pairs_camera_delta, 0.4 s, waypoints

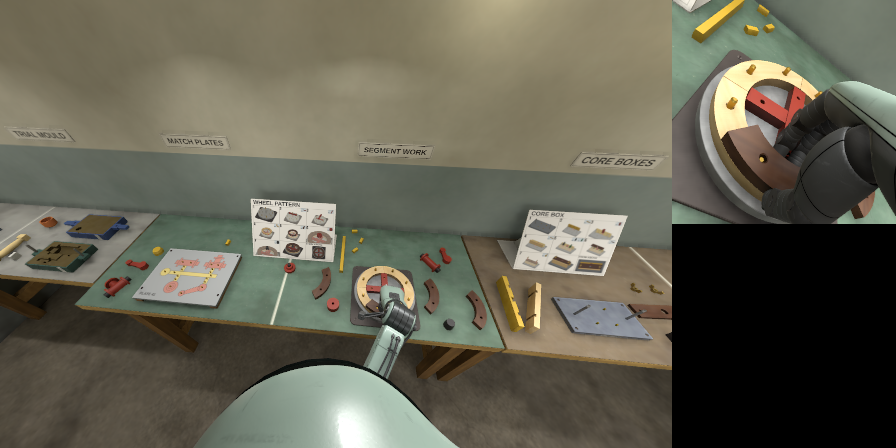R 182 321 843, 3 70 71, 22 -70 68, 31, tips 18 30 148, 30 79 150, 8 81 149, -14 52 67. Base. Head -9 45. Camera 896, 0 -71 -71

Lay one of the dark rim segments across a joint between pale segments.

position x=+0 y=-3 z=-3 rotation rx=-0.4 ry=+0.0 rz=+0.0 grip=+2 thumb thumb_x=+0 thumb_y=-1 thumb_z=+0 index index_x=+0 index_y=+1 index_z=+0 middle middle_x=+0 middle_y=+1 middle_z=+0 ring ring_x=+0 ring_y=+0 ring_z=+0 | base forward=+0 left=+0 turn_left=+0.1
